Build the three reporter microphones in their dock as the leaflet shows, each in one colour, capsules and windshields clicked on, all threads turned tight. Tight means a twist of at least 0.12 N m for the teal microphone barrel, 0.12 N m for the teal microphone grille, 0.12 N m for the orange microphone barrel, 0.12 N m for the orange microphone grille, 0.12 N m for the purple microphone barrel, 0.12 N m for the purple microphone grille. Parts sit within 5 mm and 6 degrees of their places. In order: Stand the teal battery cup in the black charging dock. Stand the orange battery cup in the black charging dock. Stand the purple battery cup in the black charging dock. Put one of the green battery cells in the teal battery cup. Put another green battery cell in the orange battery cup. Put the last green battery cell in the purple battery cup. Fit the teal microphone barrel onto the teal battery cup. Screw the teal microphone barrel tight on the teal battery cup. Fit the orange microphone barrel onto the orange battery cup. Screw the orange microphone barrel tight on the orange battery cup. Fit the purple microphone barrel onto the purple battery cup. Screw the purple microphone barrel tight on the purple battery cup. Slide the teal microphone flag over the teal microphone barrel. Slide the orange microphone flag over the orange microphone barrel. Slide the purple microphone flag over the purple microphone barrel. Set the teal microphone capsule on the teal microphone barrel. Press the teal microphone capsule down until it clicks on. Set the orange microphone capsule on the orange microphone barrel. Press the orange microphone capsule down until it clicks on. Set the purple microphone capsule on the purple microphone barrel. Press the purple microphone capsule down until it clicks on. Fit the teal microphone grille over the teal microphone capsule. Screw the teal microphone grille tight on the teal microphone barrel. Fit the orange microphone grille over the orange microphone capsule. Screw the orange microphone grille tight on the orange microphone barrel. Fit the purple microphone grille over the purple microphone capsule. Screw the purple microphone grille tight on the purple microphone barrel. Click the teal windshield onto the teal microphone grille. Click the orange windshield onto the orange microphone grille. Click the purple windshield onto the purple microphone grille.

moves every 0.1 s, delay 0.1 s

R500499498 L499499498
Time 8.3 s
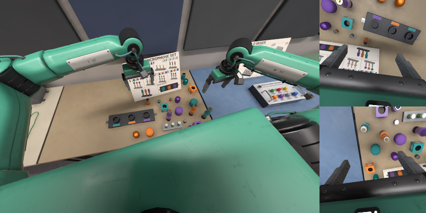C560 R575616345500600501405500469110e652564294 L476607343500600500405500469110e392559305

R500494498
R499486499
R499477499
R499471498
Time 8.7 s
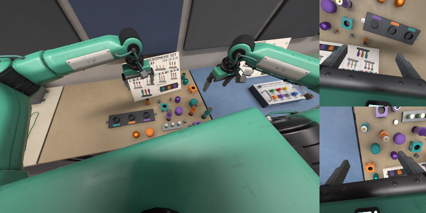C560 R574611345500600500405500469110e652564294 L476607343500600500405500469110e391559305

R500472498
R500480498
R500489498
hold
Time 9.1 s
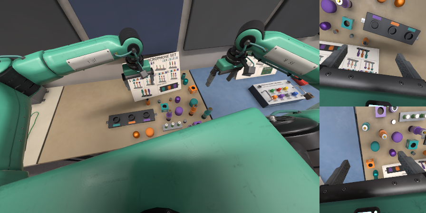C560 R575602345500600501405500469110e651564295 L476607343500600500405500469110e392559305

hold
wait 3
R499498497
hold
hold
